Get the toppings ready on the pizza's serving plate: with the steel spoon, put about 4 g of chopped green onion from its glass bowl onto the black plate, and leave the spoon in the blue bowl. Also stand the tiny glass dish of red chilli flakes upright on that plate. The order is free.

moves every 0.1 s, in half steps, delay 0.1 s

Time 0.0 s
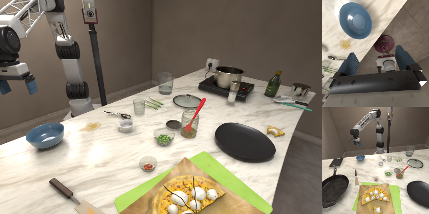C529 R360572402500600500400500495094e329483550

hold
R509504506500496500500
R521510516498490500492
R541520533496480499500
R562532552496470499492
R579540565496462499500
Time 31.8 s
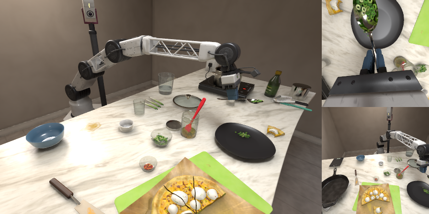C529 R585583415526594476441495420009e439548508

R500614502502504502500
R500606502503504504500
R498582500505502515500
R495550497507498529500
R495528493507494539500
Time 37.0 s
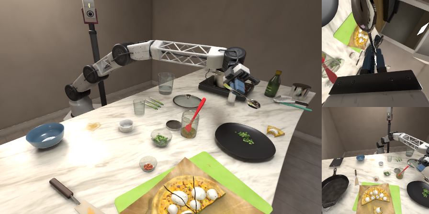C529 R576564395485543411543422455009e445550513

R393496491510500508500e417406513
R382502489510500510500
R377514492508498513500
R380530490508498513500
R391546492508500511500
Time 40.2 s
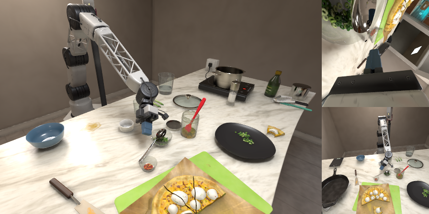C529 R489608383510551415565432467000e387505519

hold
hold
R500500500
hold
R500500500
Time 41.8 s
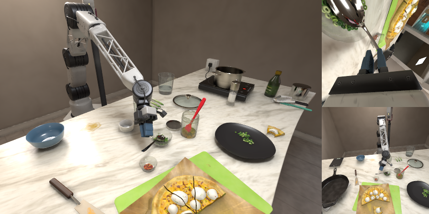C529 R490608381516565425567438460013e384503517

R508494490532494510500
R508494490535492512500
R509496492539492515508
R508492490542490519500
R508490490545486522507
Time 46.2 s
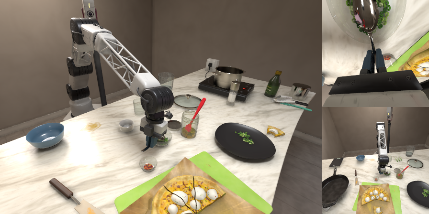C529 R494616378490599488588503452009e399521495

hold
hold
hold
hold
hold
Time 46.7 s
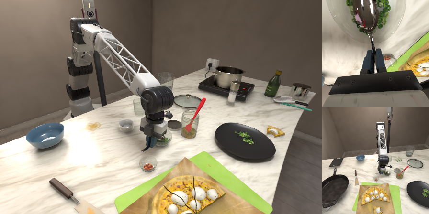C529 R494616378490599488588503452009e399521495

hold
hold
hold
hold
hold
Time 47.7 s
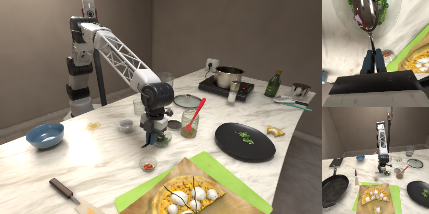C529 R494611378489598486586502449009e398520496

R494434511465526486500
R496454513456530480500
R501464516447530479500
R506466519446530484500
R510466521445528490500
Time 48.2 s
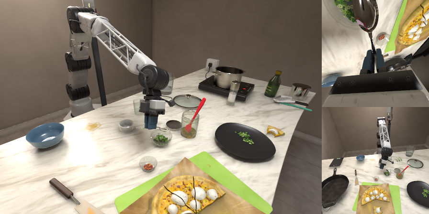C529 R493597381495588452569469435009e391508510

R512466520446526496500
R513472518456520502500
R512480512468514504500
R507492505484508503500
R502498502
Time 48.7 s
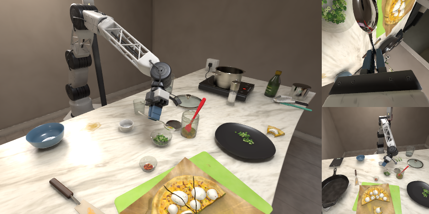C529 R496590386485564425557443440009e392505519

hold
hold
hold
R487508505494504503500
R471516509489506508500
R459532510486510513500
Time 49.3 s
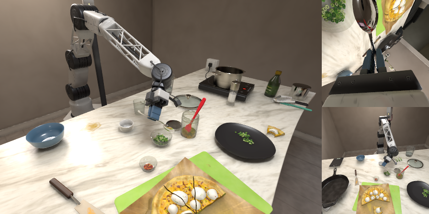C529 R494591386482562423557443441009e392505519

R455544508486510513500
R468558502492508510500
R485552495495502505500
R497544492498496500500
R501532492499488496500
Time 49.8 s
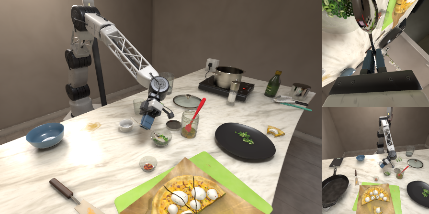C529 R486603387474553420558442443009e393506518

R504522487498474490500
R507516482495462487500
R507516482494458481500e467478500
R505518485498458476500
R504524487501460471500
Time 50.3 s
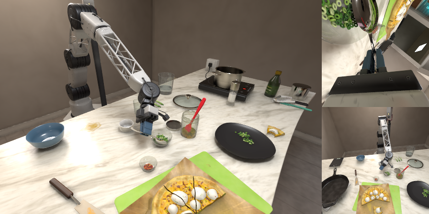C529 R488609383503552415564434462009e389504518

R500522488502464469500
R500522498505470471500
R497518505506474477500
R494512513507482484500
R489508518507490493500
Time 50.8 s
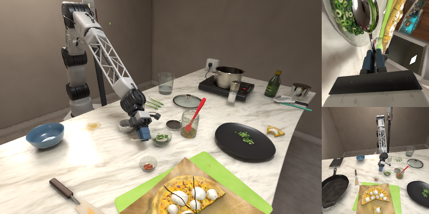C529 R488614382538550422555420476009e381503517

R488504523508500499500
R486502523511510504500
R488502523513518506500
R489500520513522506500
R493500518513524506500
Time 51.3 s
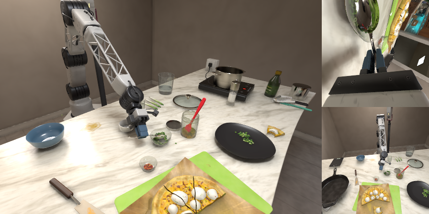C529 R485615388533557425553423465009e379500519

R495502519516526507500
R496500523520532509500
R496500523524538508500
R498504523529538505500
R500504522531536504500
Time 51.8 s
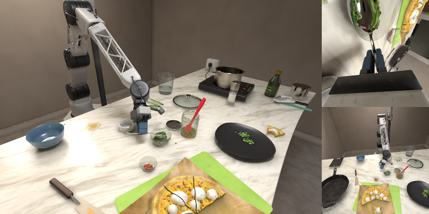C529 R483615393508571430544434439009e382499521

R499504518535534502500
R499504516536532497500
R499506514538530495500
R500508512540528495500
R502508510541524492500
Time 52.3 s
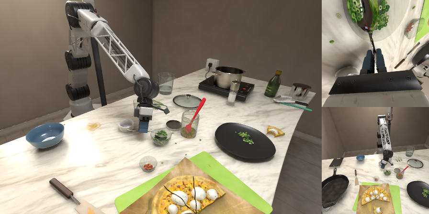C529 R483617398492590456522459412009e386502518

R499506508541524490500
R499508506543522488500
R500506502542520486500
R500506502542518486500
R500506498540514485500
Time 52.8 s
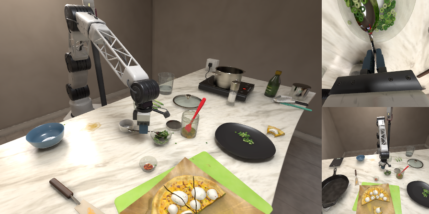C529 R484618401497600494501494400009e388506510

R497504494534510477500
R496500491526508473500
R496496489513504469500
R497490492500502467500
R497482492492502467500
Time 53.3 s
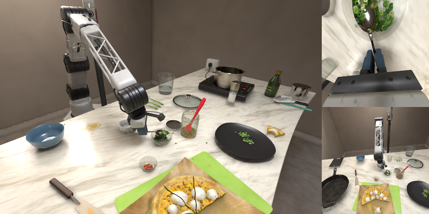C529 R484618399519597516497517401009e385508503

R499478494486502468500
R499480494485502472500
R499484496488502478500
R500492498
R500496500497500496500
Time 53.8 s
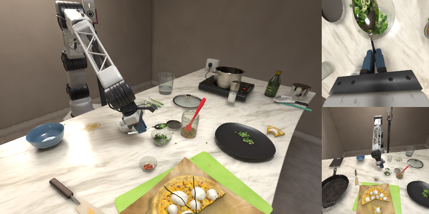C529 R484614398542590506499507400009e377503508

hold
R500500500
hold
hold
hold
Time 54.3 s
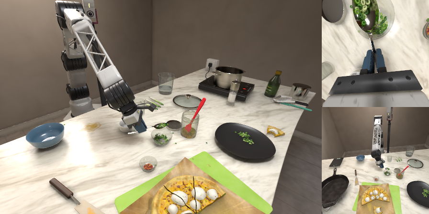C529 R484613398543590505499506400009e376502508

R507484503500502500500
R517466505
R530438507500506500500
R540420507500508500500
R547404510498508500500
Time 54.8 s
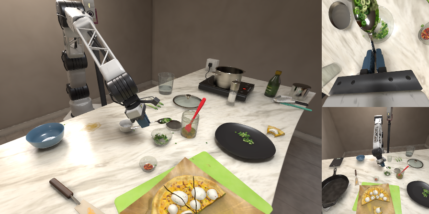C529 R488604399543590504495506400009e376501510

R553404513498510500500
R559406513498510500500
R568412514498512500500
R576418516498512500500
R583424517498512500500
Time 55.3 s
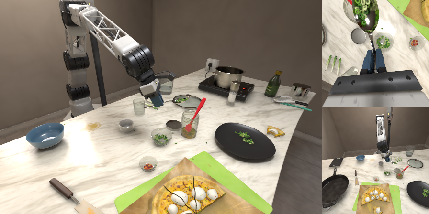C529 R504580403542591498486505401009e379500516

R591436518498514502500
R597446519498516502500
R603456520498516500500
R608466523498516500500
R612480522496516503500
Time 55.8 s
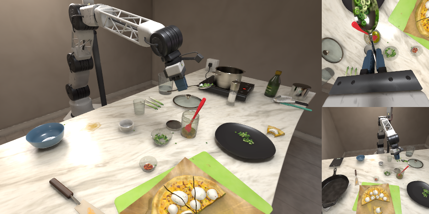C529 R529565407540591492473503404009e391505516

R614488522496516503500
R614496522498516500500
R614502522498516500500
R612512522498516502500
R612524522498516502500
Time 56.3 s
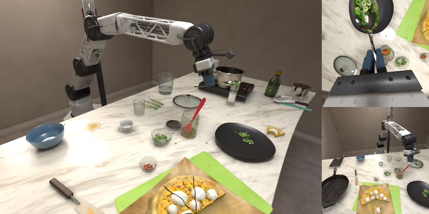C529 R558563413535592484459500409009e412518513

R605540519498516500500
R597554519496516501500
R578574516498516502500
R557590514498514502500
R534604510498510500500
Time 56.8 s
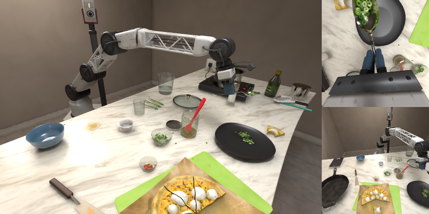C529 R583577418530593478445498416009e433537511

R516606509498508500500
R505608503500508502500
R503606504501508504500
R498598502502504510500
R496578501504500520500
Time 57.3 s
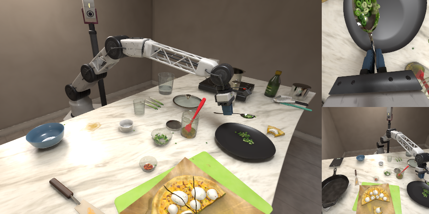C529 R587605420526593476440496420009e439543511

R493556495507496537500
R494536491507492550500
R493516485498486555500
R494504479486478557500
R495492474478470555500
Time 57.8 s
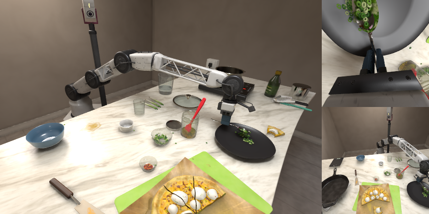C529 R585616418491597477451476416009e451562506

R499486472473466550500
R500478469468464547500
R503476471466462545500
R507476472465458543500
R509472472467456541500
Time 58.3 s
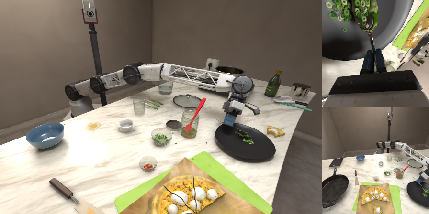C529 R585612410465577447496442419009e462582507

R511472473466456537500
R514472475466454535500
R516474477466452535500
R516476479467450532500
R519476480467448530500
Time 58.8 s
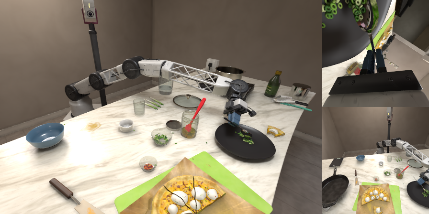C529 R588606403473545415546428447009e461574512

R519476480469446528500
R521480482469446528500
R521480484470446526500
R522480488471448522500
R519474490477452518500
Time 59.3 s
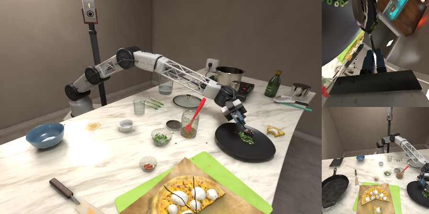C529 R593601398510517402577436497009e453559515

R509470494
R499468496502494500500
R491462498520518486500
R483456497534534477500
R479454496546542471500
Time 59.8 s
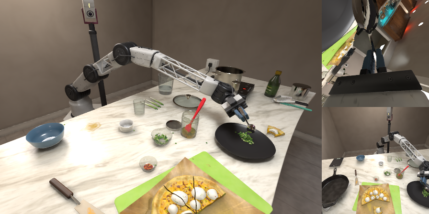C529 R594592397517518403576435502009e448552515

R479450496551542470500
R481456497556540471500
R486458499554534474500
R489468498545524479500
R494478499532516486500
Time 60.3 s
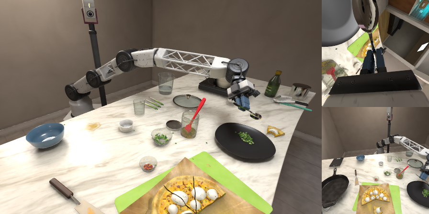C529 R589581396495559419550432447009e453562510

R498490500517508493500
hold
R500500498
hold
hold
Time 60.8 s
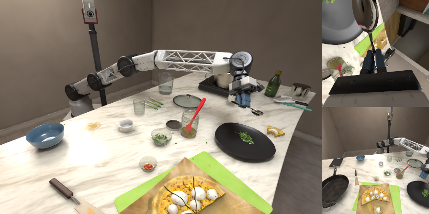C529 R589579396494568426545436438009e456569507

hold
R488486500502502500500
R472476501504504501500
R443474502506508501500
R423490502508510501500
R405488501508512501500
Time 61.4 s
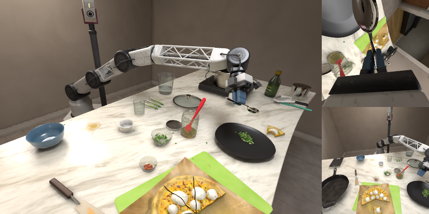C529 R580576396491570429542438434009e451561507

R395492503510512500500
R385496503510514500500
R374496503512514500500
R369500504513514502500
R367498504513516502500
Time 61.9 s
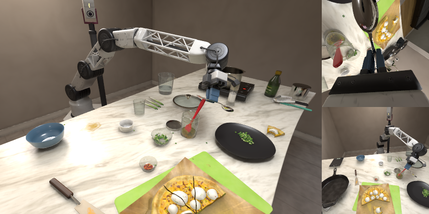C529 R551574397483575436534444425009e429533512

R366500502513516502500
R366500502512516500500
R364500501512516500500
R366500502512516500500
R366498502512516500500
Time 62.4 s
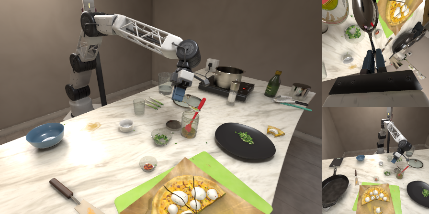C529 R515575397475581447523452415009e406513517

R366498502512516500500
R366500502514516499500
R368498502512516500500
R368498502512516500500
R368500500512516500500
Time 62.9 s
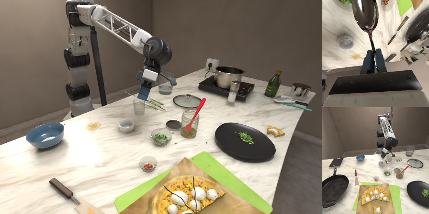C529 R480574398469586460511461408009e385500522

R366498500512516498500
R368498502512516498500
R368500502512514498500e435466520
R368506500512514500500
R366508500512516500500
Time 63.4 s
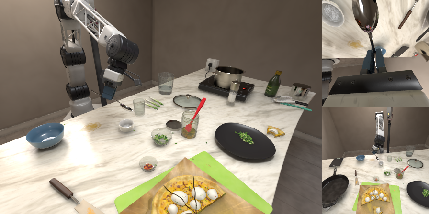C529 R445575399466590473497471404009e366491528

R368510500512516498500
R370516502512516498500
R370520502512516498500
R370522502512514498500
R370528502509514496500
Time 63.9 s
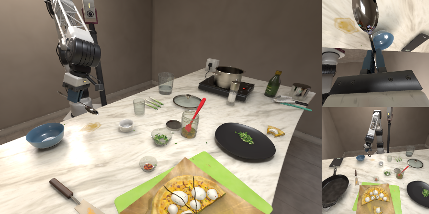C529 R410579399466593488483481403009e351486533

R372534501509516496500
R374536501510516498500
R376540502512514498500
R380540502512514498500
R391536502509512496500
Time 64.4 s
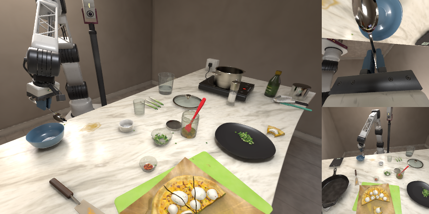C529 R376589400468595502470491405009e341485535

R415528501506510497500
R443520500504506499500
R471510499
hold
hold
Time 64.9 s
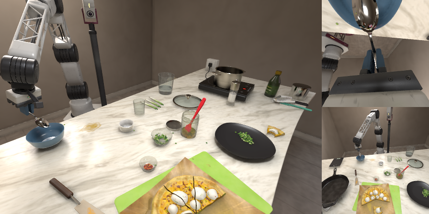C529 R360594400470595508464496407009e336485534

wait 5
R506514499500502502500
R509528496503502506500
R511542496504500509500
R511548496504498511500
R511546496504500509500
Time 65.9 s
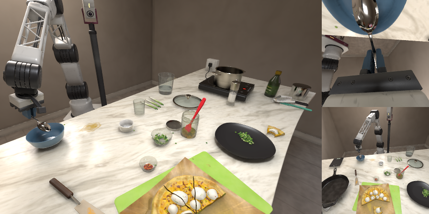C529 R361599399466594510463496407009e338486530

R508542497
R506534497500500502500
R504528499
R502514500
R500504500
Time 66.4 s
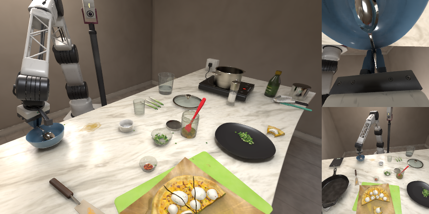C529 R363610398461592511464496407009e341489523

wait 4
R498500500
hold
hold
hold
R500500500500500500519
hold
hold
hold
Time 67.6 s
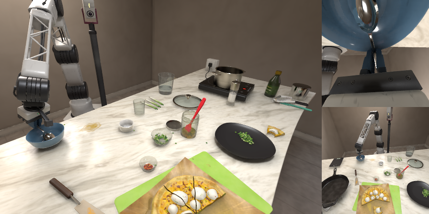C529 R363610399461592511464496407009e341489523

hold
hold
hold
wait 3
R502480500
R506460499500502500500
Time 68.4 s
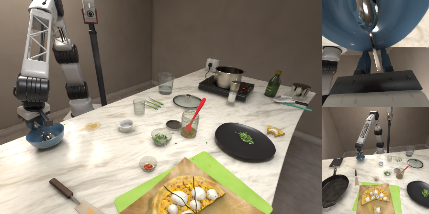C529 R363610399461592511464496407028e341489523

R514444508499508496500
R522446520496520491497
R528472544493538483500
R534504561489552476500
R535520569483558473500
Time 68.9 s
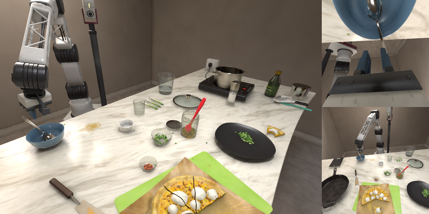C529 R368600405472595514446496416027e339486531

R535526571481560473495
R533536571477562476500
R530546566478558480500
R523566547483540485500e495490527
R513582526490522492500
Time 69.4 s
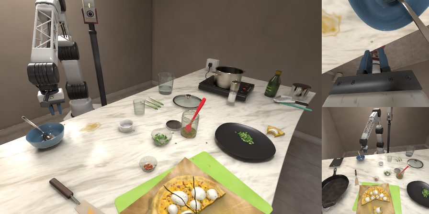C529 R377609422498600503411499455020e334482548

R504584511495510497500
R501568504
R500550500
R500532500
R500516500
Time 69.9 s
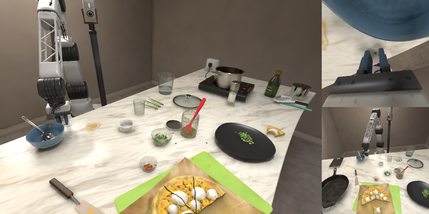C529 R378626424500600500408500461020e336483543

hold
hold
hold
R500500500500500500487
hold
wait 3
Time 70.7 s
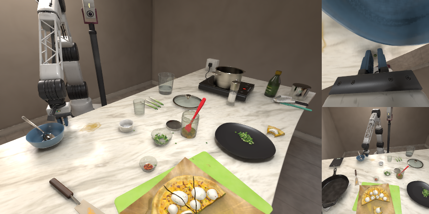C529 R378628424500600500408500461007e336483542

hold
hold
hold
hold
R500482500
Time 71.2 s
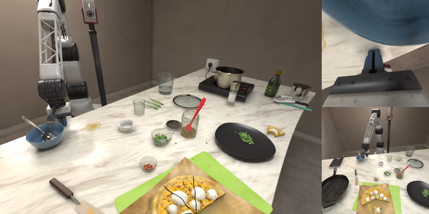C529 R378628424500600500408500461003e336483542

R500466500
R500458500
R500462500
R500474500
hold
